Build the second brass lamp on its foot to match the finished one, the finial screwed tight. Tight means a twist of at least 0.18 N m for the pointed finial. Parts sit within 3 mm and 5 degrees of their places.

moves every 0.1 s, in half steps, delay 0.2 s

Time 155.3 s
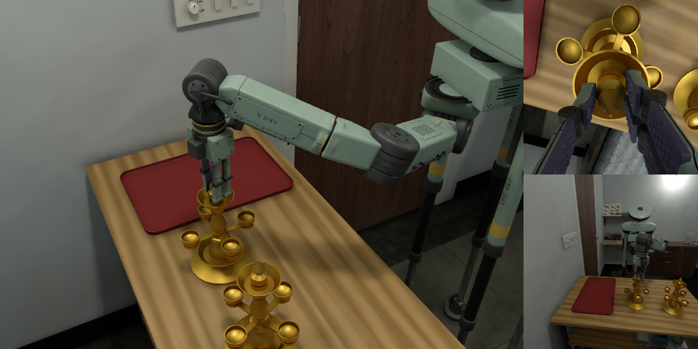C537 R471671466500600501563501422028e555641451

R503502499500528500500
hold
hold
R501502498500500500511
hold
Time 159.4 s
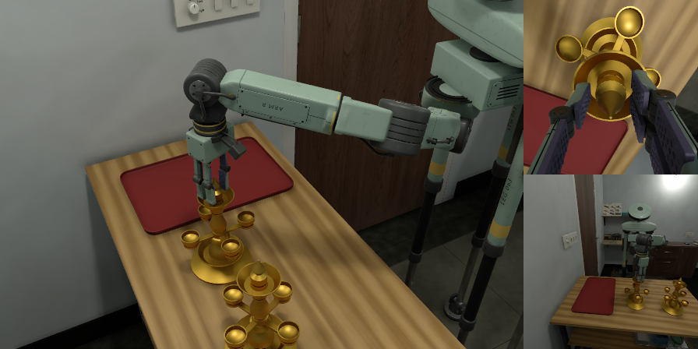C537 R471672466500600501435500424039e559628454

hold
hold
hold
hold
hold
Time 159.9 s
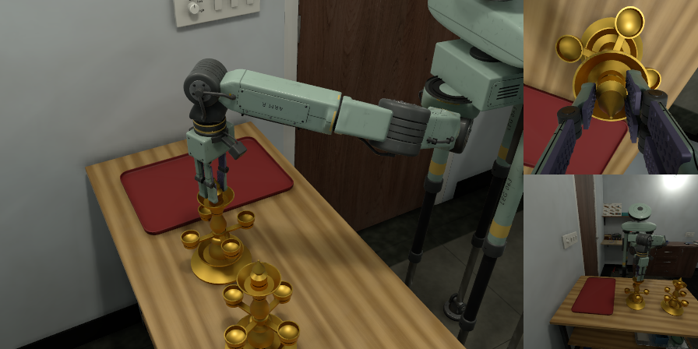C537 R472671466500600501435500424029e559628454

R498500499500526500500
R498500499500570500500
R500500500500602500500
R500500500500614500500
R500500500500618500500
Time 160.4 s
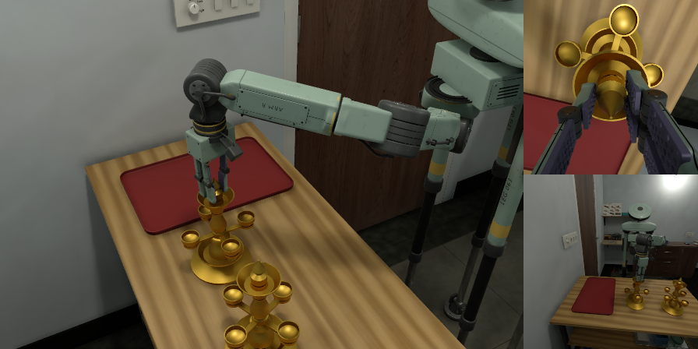C537 R472672466500600501420500440028e559630453

R500500500500618500500
R500500500500618500500
R500500500502616501500
R502500501501618503500
R502500501501616503500
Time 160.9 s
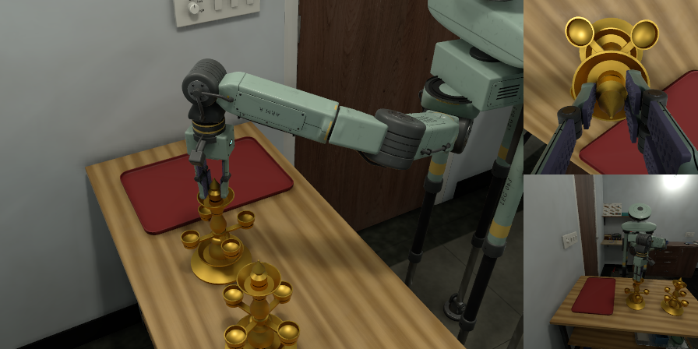C537 R471672466500600500407500538028e557634452

R502502501502616501500
R502502501502618501500
R502502501502616501500
R502502501500620500500
R502502501500620500500
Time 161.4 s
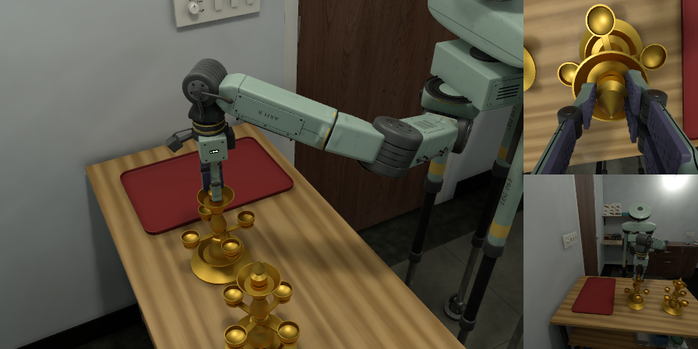C537 R471672466500600500485500599028e556638451

R503502499500618500500e500500500
R503502499500616500500
R503502499500618500500
R503502499500618500500
R503502499500618500500e503496499
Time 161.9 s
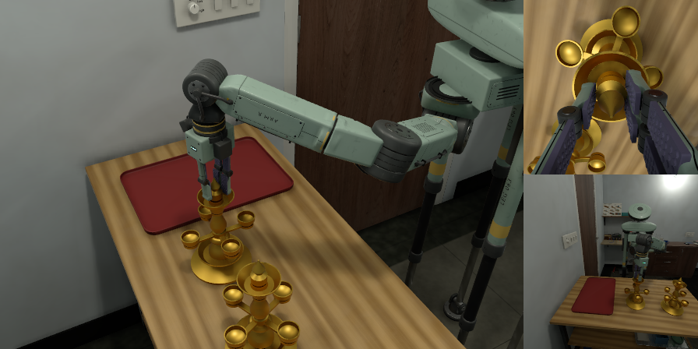C537 R471672466500600501578500562028e556640451

R503502499500616500500e506488501
R501502498499616502500
R501502498499618502500
R501502498499616502500
R501502498500618500500e503498499
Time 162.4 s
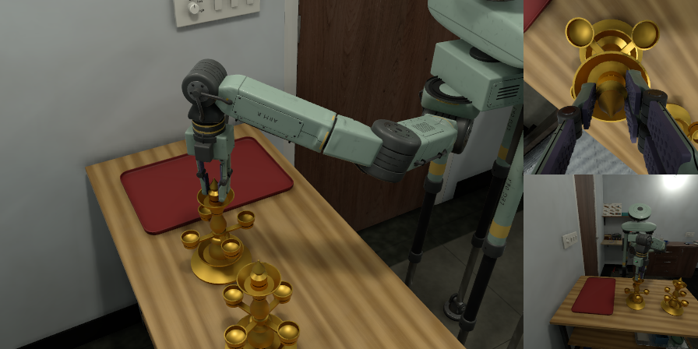C537 R471672466500600501593500463028e555640451

R501502498500618500500e506490501
R501502498500592500500
R501502498500548500500
hold
hold
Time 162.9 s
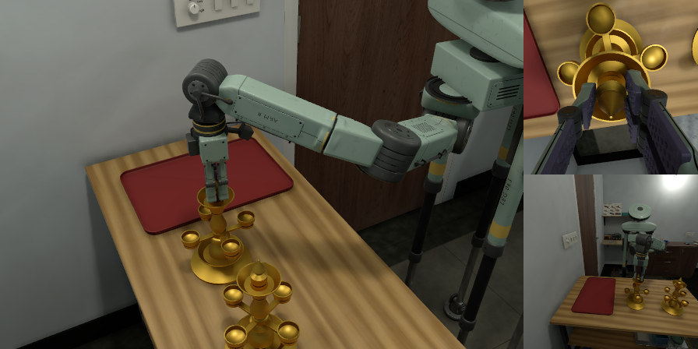C537 R471672466500600500520500402028e556640451

R499502497500500500510
hold
hold
R500500500
R501498503500492500500
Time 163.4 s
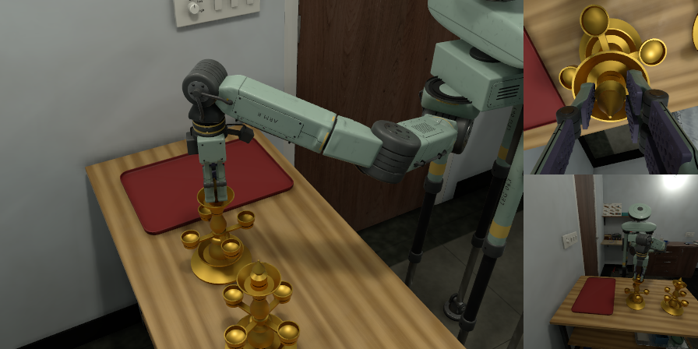C537 R471672466500600500514500401033e555640451

R501498503500454500500
R500500500500410500500
R500500500500388500500
R500500500500384500500
R500500500500384500500
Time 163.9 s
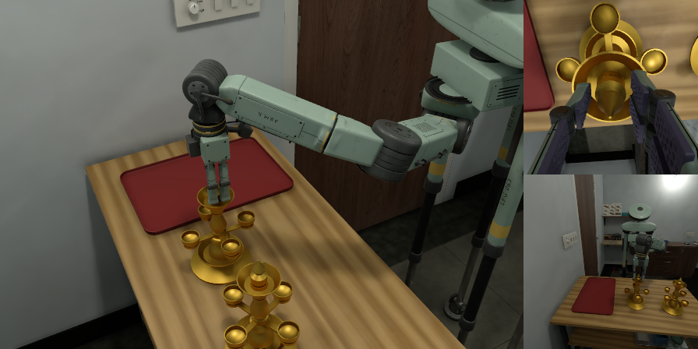C537 R471672466500600500544500410038e556639451

R501500498500380500500
R500500500500382500500
R500498500500384500500
R500500500501382498500
R500500500500384500500e505476507
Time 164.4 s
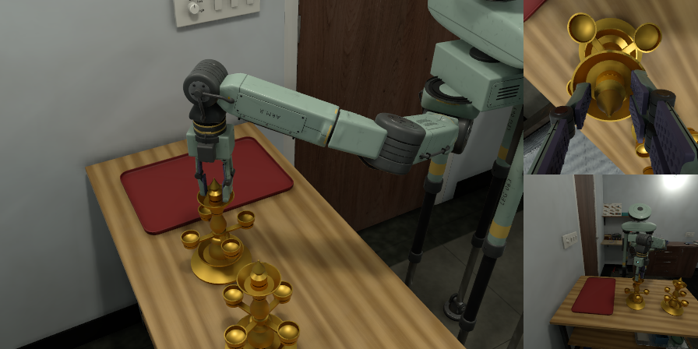C537 R471672466500600500600500492038e557635451

R498500499500382500500
R500500500500382500500
R500500500502382501500
R500500500500382500500e502498501
R500498500500382500500
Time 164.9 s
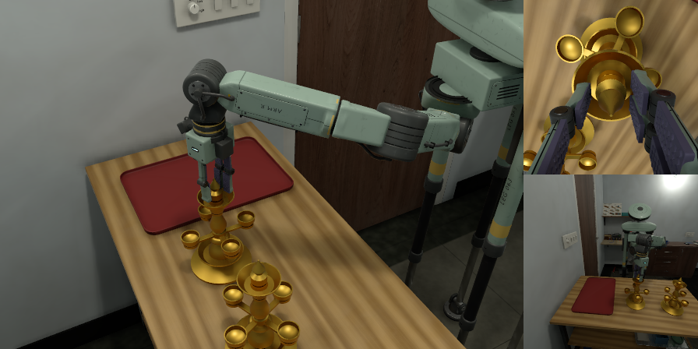C537 R471672466500600500557500582038e559630453

R500502500501382498500e498504499
R500500500501384498500e499504497
R500500500501380498500
R500500500500382500500e501502498
R500500500500384500500
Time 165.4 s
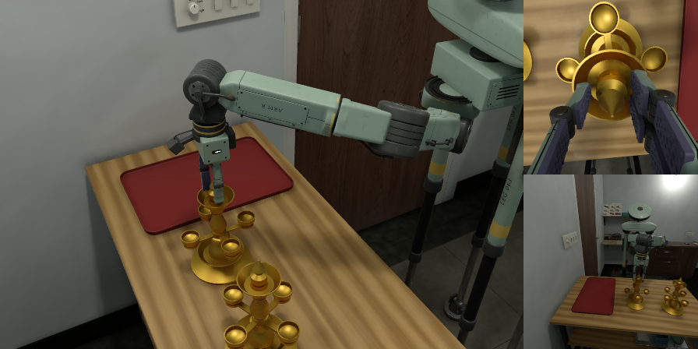C537 R471672466500600501458499591038e559630453

R500500500500384500500e501496503
R500498500501384498500e497502501
R500500500501382498500
R500502500501380498500e500498500
R500500500498382499500e499504497
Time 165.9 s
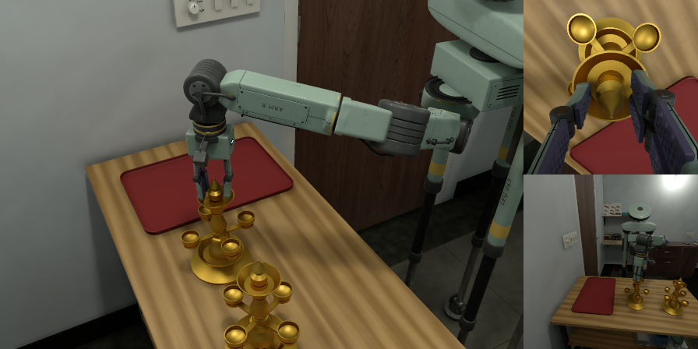C537 R471672466500600501400500510038e559629454

R500500500500390500500
R500500500500428500500
R500498500500470500500
hold
hold
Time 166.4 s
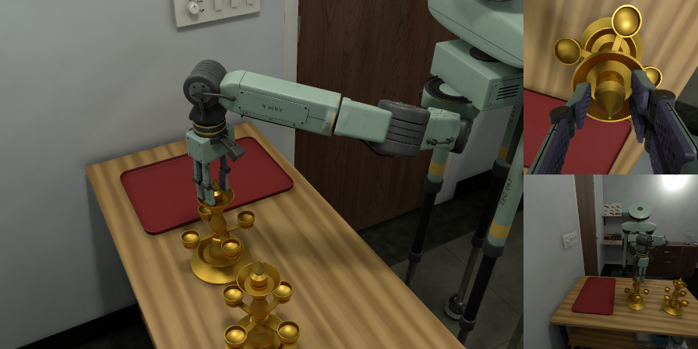C537 R471672466500600501433500426038e559629454

R500500500500502500478
hold
hold
R500502500
hold
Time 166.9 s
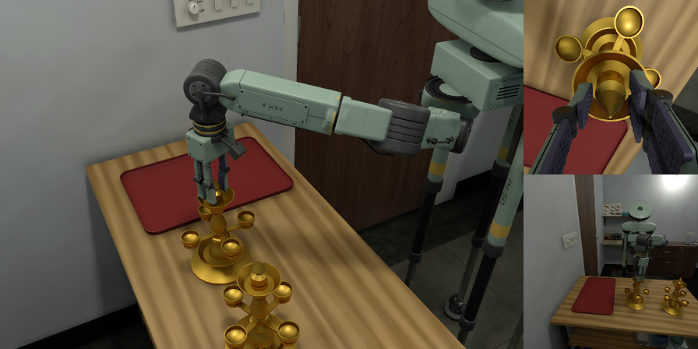C537 R471672466500600500434500425032e559628454

hold
R500502500500506500500
R500502500500544500500
R500502500500586500500
R500502500500610500500
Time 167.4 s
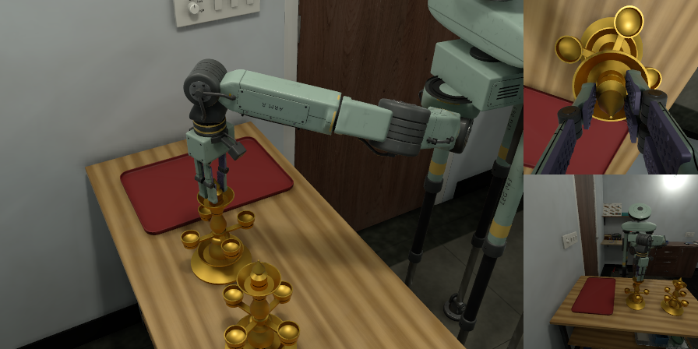C537 R471672466500600501431500427028e559629454

R500502500500612500500
R500502500500614500500
R500502500500614500500
R500502500501612503500
R500502500501612503500
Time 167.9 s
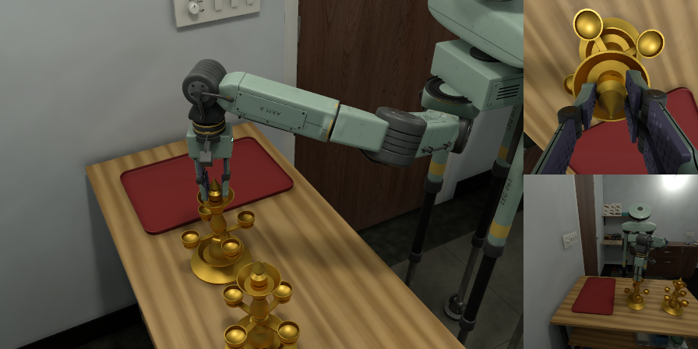C537 R471672466500600500401500514028e558633452

R500502500502614501500
R502502501500612500500
R502502501500612500500
R502502501502612501500
R502502501502614501500
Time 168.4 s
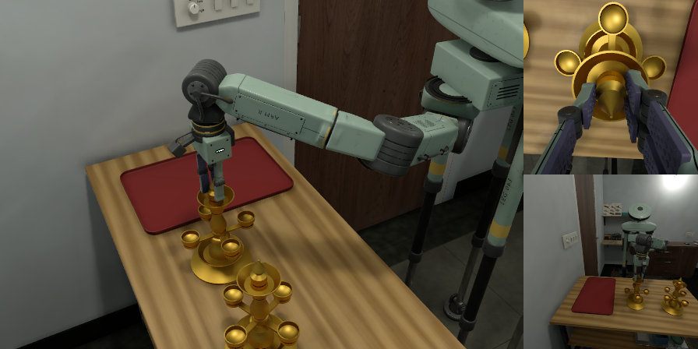C537 R471672466500600500458500591028e556637451

R502502501502614501500
R502502501500612500500
R502502501500614500500e500502500
R503502499500614500500
R503502499500612500500
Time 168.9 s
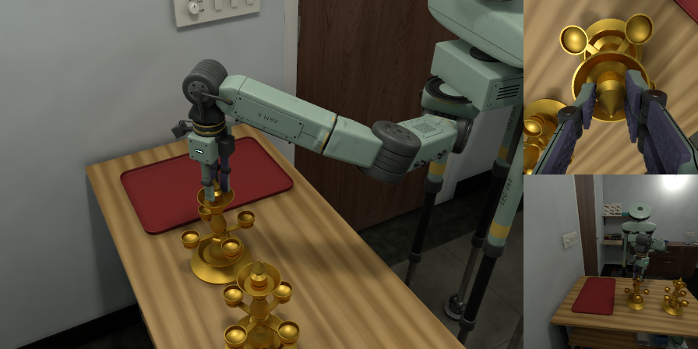C537 R471672466500600500554500584028e556640451

R503502499500612500500
R503502499500616500500e501500498
R503502499500614500500e504484502
R501502498500612500500
R501502498500614500500
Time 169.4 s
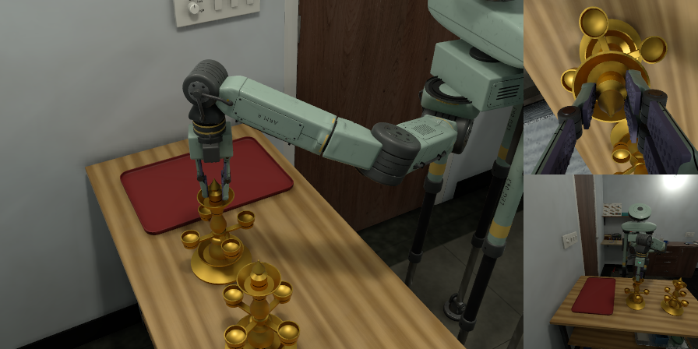C537 R471672466500600501600500499028e555641450

R501502498499616502500
R502502501499614502500
R501502498497606501500e504488502
R501502498498574499500
hold
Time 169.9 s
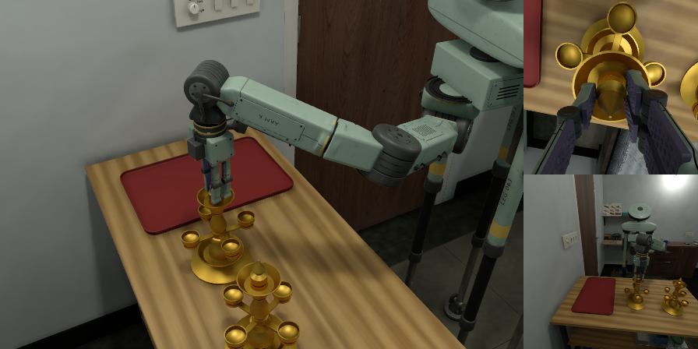C537 R471672466499600501554501416029e556642450

hold
hold
R501500498499502497511
hold
R500500500500500500500
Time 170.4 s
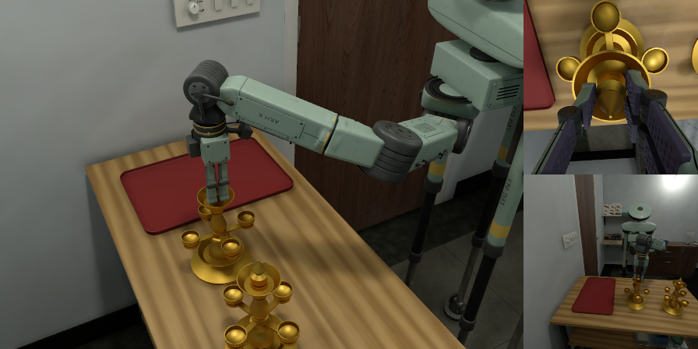C537 R471672466499600501535501406028e556640450

hold
hold
R500500500
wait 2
R500484500
R500466500
R502452501
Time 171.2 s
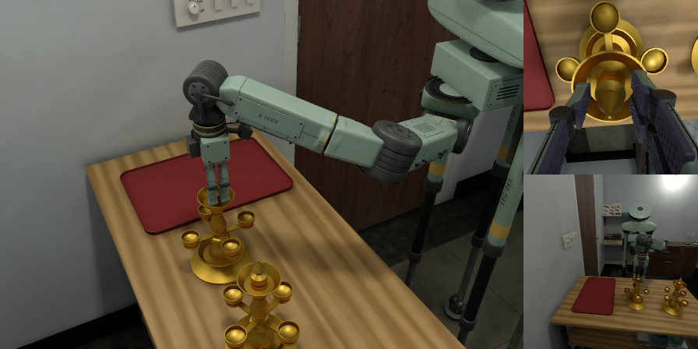C537 R471672466500600501534501406039e556640450

R504446502
R511440505
R524438509500500500540
R556458522500500500540
R583488531500500500540
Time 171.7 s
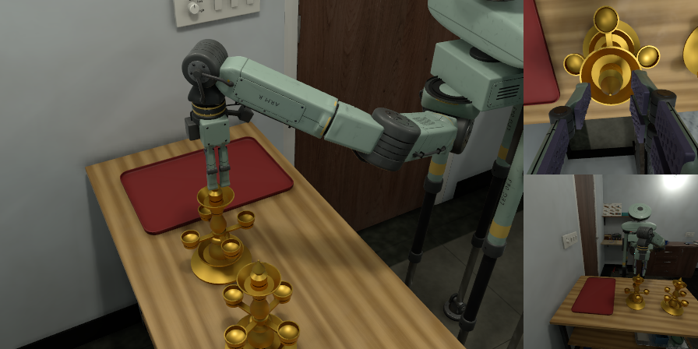C537 R472661466500600501535501406039e555634454

R594514536501500498540
R587528535501500498540
R567526528501500498540e552506470
R545516517
R524506509
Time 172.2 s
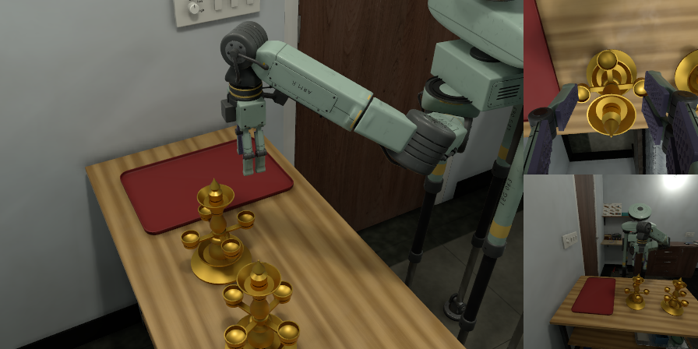C537 R491658474499600500534500406068e569632445

hold
hold
hold
hold
hold
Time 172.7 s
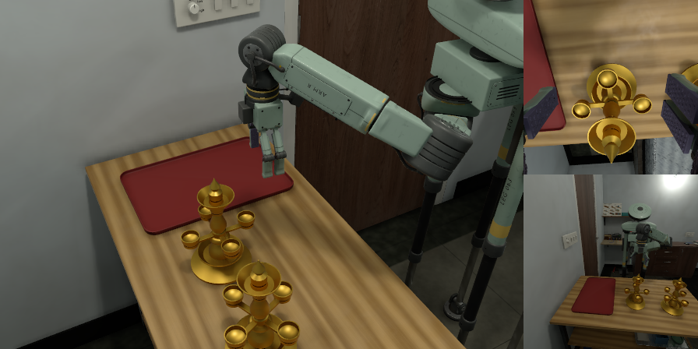C537 R497660476500600500535501406099e574633443

hold
hold
hold
hold
hold
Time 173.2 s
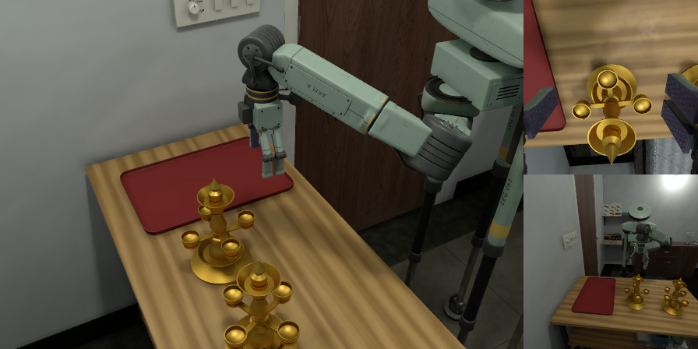C537 R497660476500600501535501406099e574633443

hold
hold
hold
hold
hold
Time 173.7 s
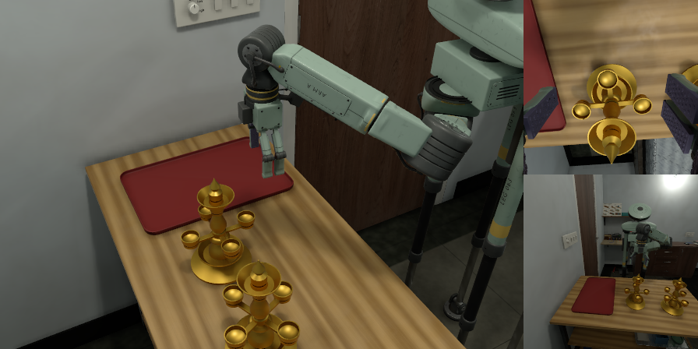C537 R497660476500600501535501406099e574633443

done
